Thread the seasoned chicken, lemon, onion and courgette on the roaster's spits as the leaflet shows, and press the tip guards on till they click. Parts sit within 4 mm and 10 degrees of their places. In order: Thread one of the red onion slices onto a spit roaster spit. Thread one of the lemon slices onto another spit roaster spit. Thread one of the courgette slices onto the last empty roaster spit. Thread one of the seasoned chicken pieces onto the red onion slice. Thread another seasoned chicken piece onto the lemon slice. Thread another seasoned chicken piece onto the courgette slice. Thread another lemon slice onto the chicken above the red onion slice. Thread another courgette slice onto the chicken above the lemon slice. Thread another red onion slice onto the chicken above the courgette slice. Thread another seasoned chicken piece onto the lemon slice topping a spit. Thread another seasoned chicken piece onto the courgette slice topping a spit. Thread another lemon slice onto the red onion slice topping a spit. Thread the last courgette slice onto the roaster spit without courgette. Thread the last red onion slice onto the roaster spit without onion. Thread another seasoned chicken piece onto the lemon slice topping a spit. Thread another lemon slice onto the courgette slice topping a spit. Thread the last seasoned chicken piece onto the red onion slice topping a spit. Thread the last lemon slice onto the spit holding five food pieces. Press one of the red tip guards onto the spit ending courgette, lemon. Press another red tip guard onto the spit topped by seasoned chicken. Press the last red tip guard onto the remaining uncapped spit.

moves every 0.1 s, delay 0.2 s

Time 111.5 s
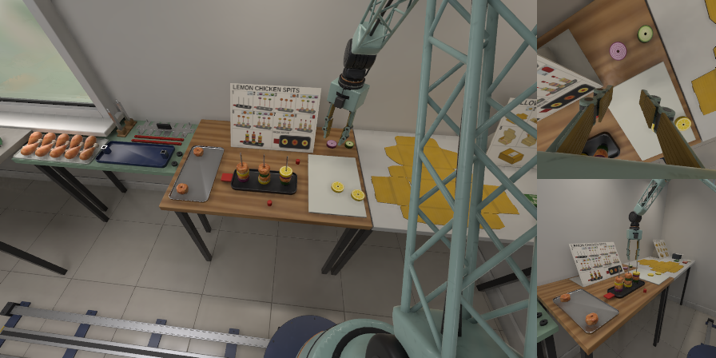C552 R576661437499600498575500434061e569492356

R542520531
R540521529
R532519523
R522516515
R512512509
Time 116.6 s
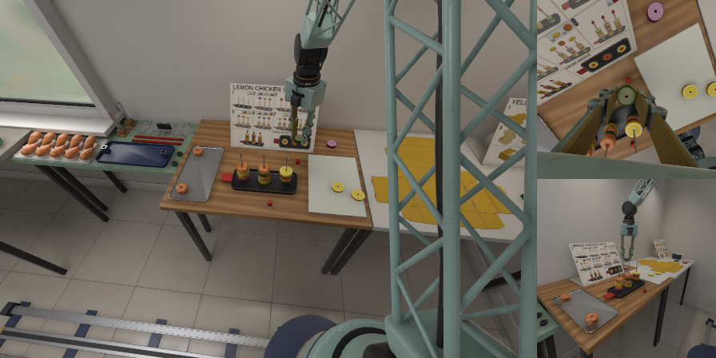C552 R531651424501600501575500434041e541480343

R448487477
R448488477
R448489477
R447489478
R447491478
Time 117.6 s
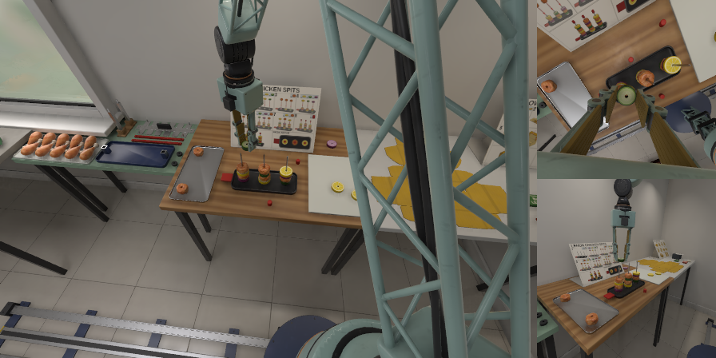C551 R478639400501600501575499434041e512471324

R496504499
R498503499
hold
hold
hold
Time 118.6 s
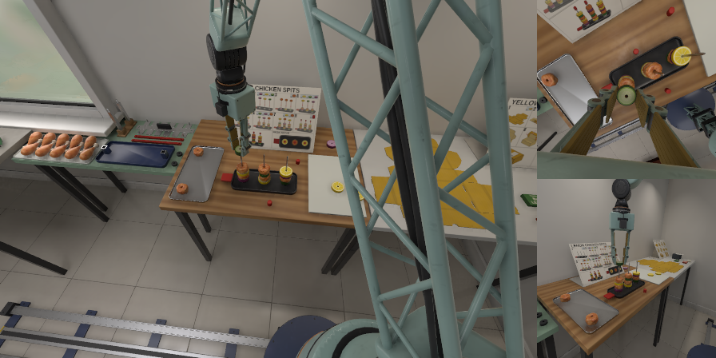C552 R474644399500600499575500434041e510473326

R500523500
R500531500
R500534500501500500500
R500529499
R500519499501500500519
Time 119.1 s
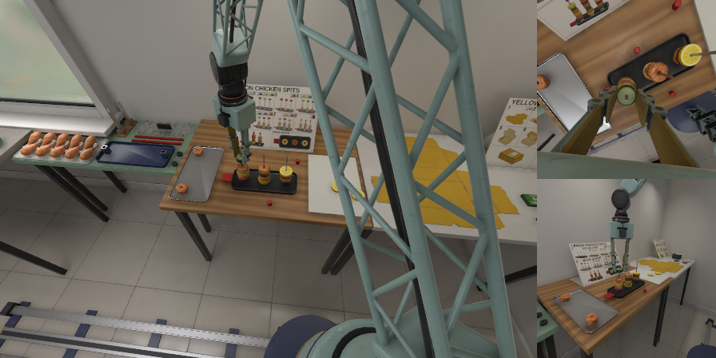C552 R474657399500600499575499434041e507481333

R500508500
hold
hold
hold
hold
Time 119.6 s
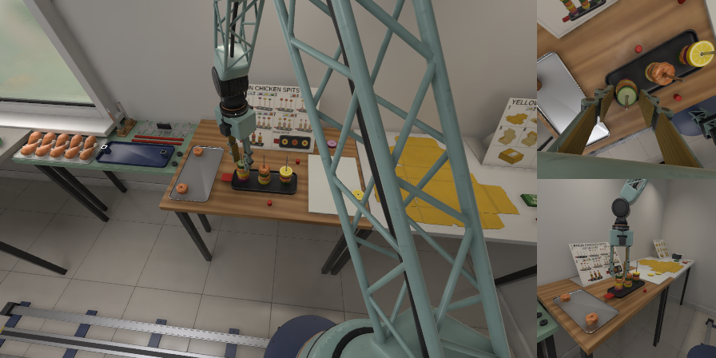C552 R474662399500600500575500434060e505483336

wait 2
R500487500
R501472500500500500508
R504457502
R510453506
R524459513
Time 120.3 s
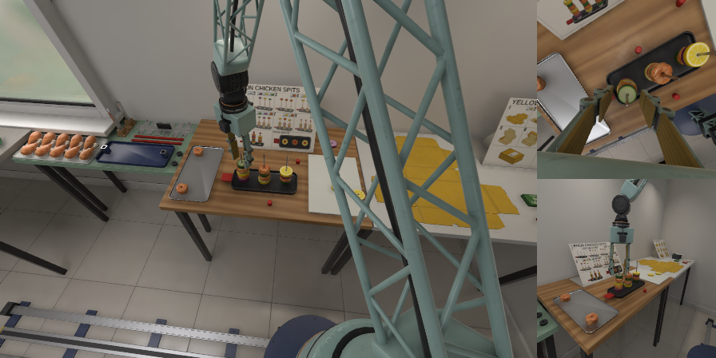C552 R474657399500600501575500434060e507480333

R538468519
R547481525
R550488527
R551494527
R551498527
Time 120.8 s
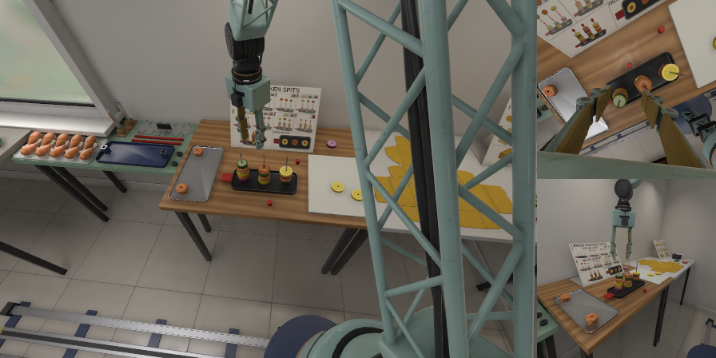C551 R491637408499600501575501434068e523471329

R550499527
R551502528
R551503528
R551504527
R550504527
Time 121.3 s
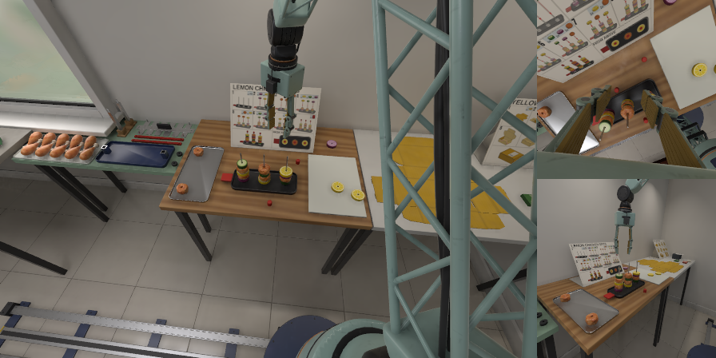C552 R514636421499600500575501434068e534474335

R550505527
R551506527
R551507527
R550508527
R549508527
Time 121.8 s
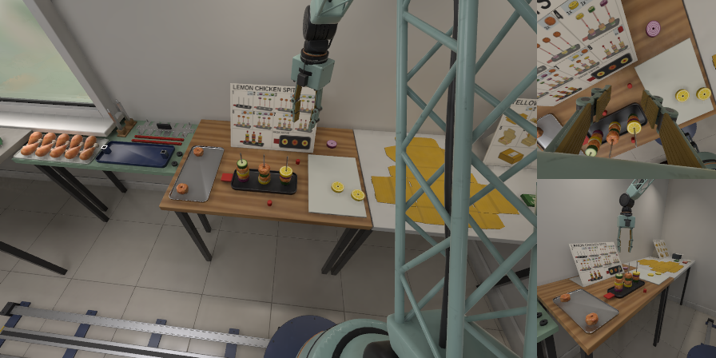C552 R543639437499600499575500434068e551482346

R550510528
R550512526
R549514526
R546519525501500499500
R537530520
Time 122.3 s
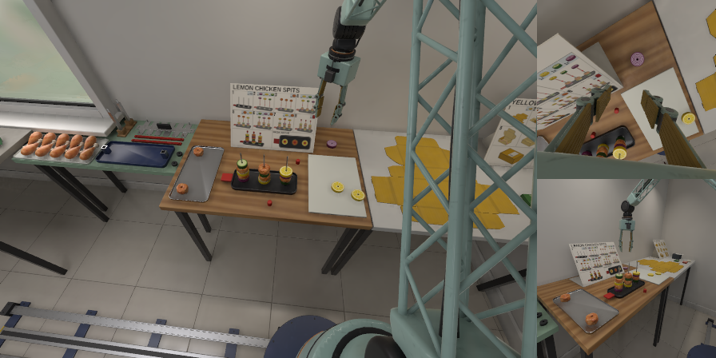C552 R566643450499600499575500434068e563490354

R525543514
R511551507
R504553503
R500545499
R499533499
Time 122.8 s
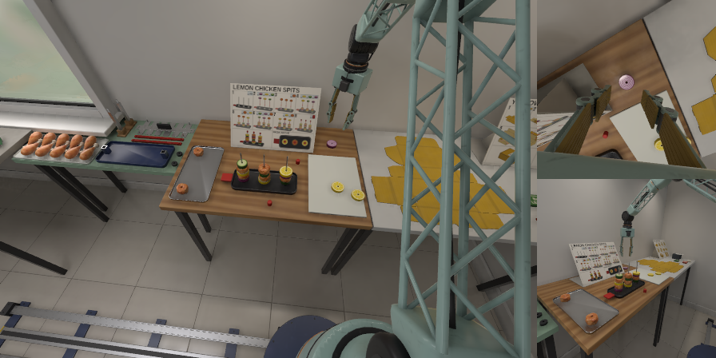C552 R583662459499600498575500434068e573509368

R498519500
R499512500
R499507499
hold
hold
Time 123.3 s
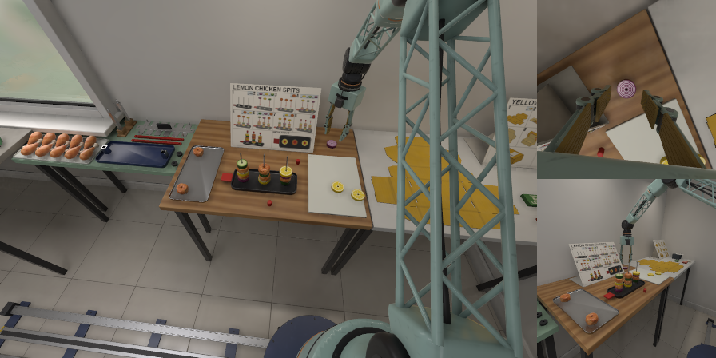C552 R583675459500600499575500434068e573514371

hold
R500510501
R500519501
R500526500
R500524500
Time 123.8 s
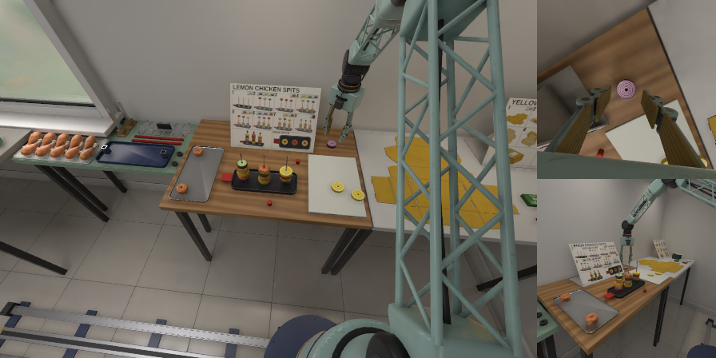C551 R582677459500600500575500434068e573515371

R500519500
R500513500
R500505499
R500502500
hold
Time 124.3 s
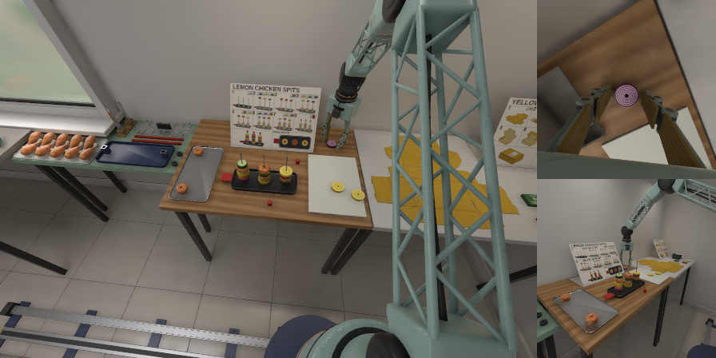C551 R582688459500600500575500434068e573522375

R500499500500500500477
hold
hold
hold
hold
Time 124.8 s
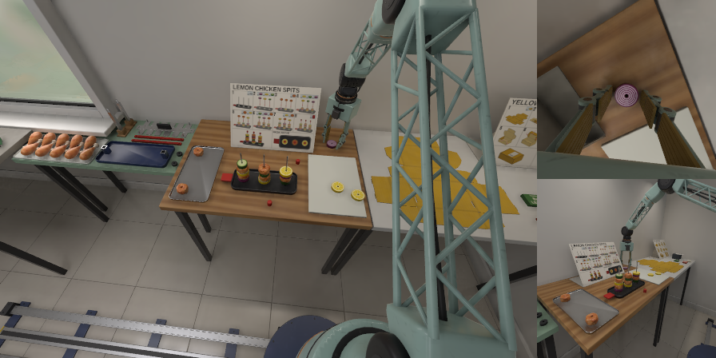C552 R582688459500600500575500434057e573522375

hold
R500500500500500500495
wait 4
R500487500
R499472500
R496454497
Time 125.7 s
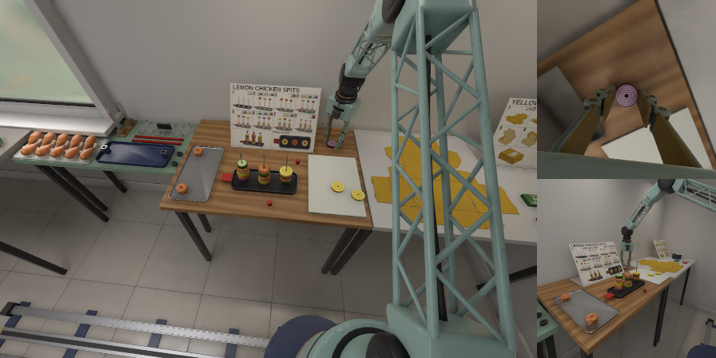C552 R582688459500600500575500434049e573522375

R492448495
R486446490
R480448486
R473454481
R467458477
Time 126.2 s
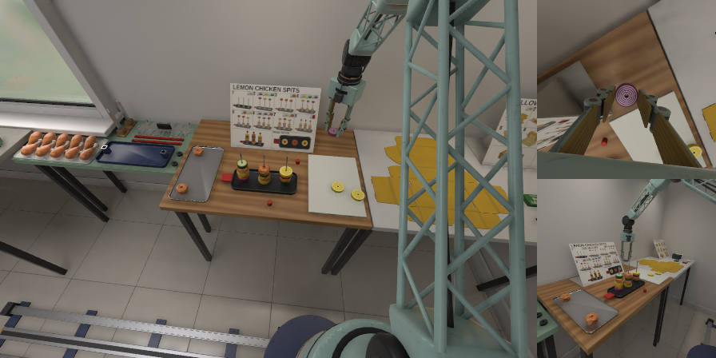C552 R577662455500600501575501434049e569502363

R462465473
R458471471
R456478469
R454482468
R453486467
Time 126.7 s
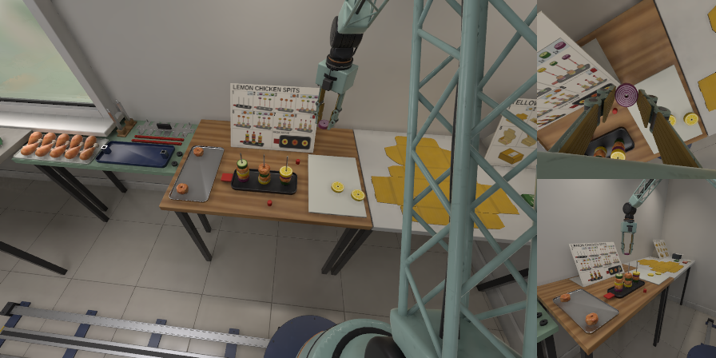C552 R560645443501600502575501434049e560487352

R453489467
R453493466
R452494466
R452495466
R452496466
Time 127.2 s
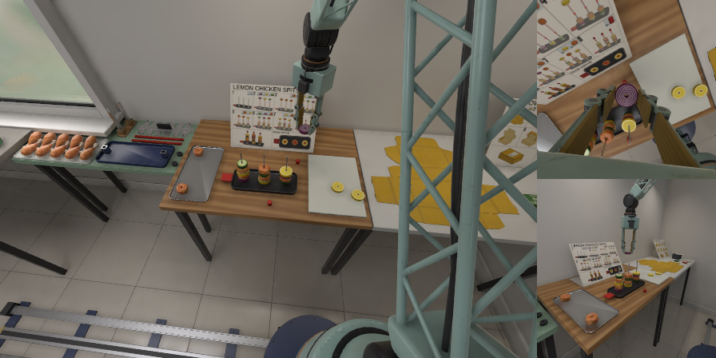C552 R534639424501600501575500434049e544474337

R452497466
R452499465
R452500466
R455502468
R464505475
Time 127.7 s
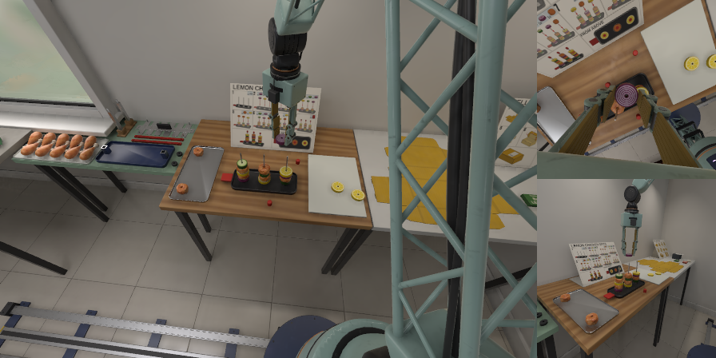C552 R512637407501600501575500434049e533468328

R475507482
R485507490
R491507495
R496505498
R499504499
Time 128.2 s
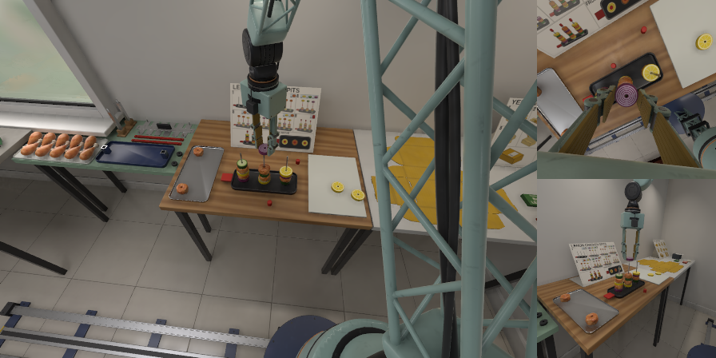C552 R498640397501600500575500434049e524467323

hold
hold
hold
R499505500
R499509500
R499512500
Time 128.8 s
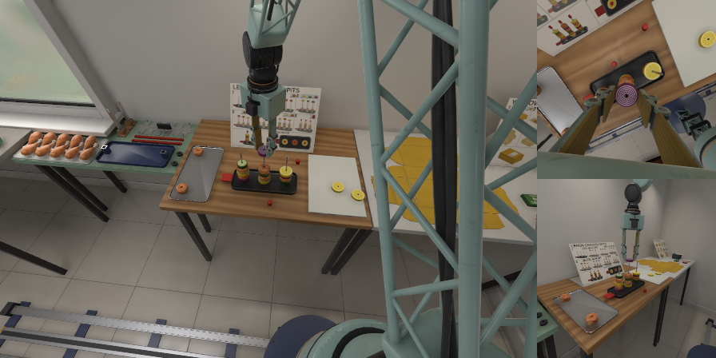C552 R497641397500600500575500434049e524468324

R500511500
R500515500501500500500
R500522500
R500530500
R500534500
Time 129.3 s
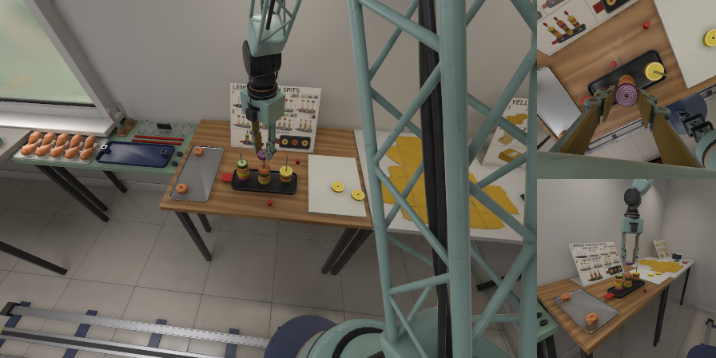C552 R497647397500600500575500434049e522471328

R500528500
R500518500501500500519
R500508500
hold
hold
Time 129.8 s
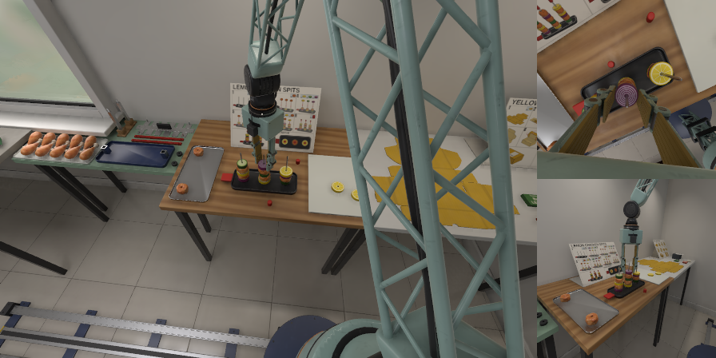C552 R497662397500600500575500434050e519479336

hold
hold
hold
hold
R500487500
R500473500500500500497
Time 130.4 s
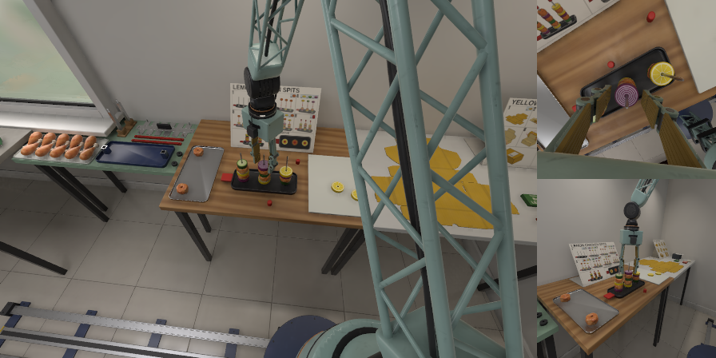C552 R497662397500600500575500434069e519478336

R498458499
R493453499
R479456497499500500500
R465465495
R452483494
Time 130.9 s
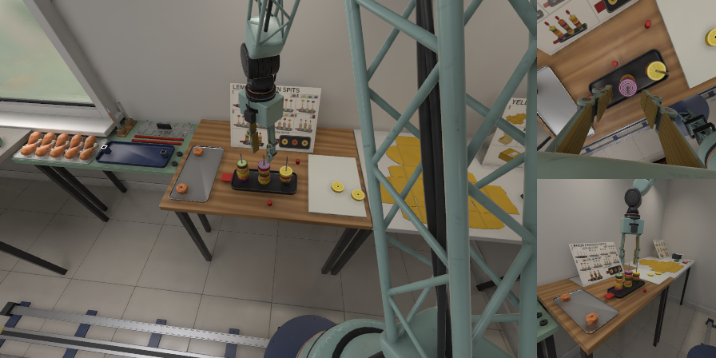C552 R495644396500600501575501434066e521470327

R446497493
R445509492
R446516492
R447519492
R448521493
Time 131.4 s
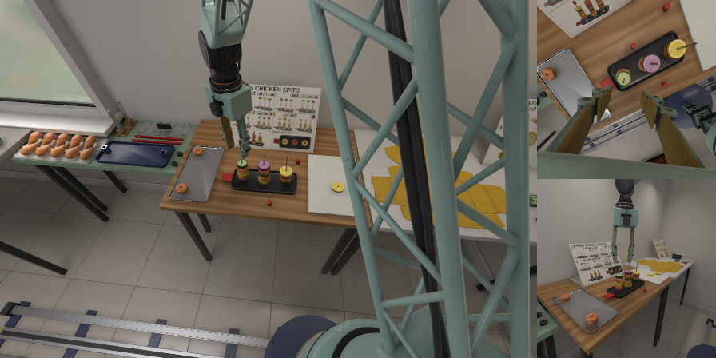C552 R467641392501600500575499434066e506471321

R449523493
R449524493
R449525493
R450525493
R450526493
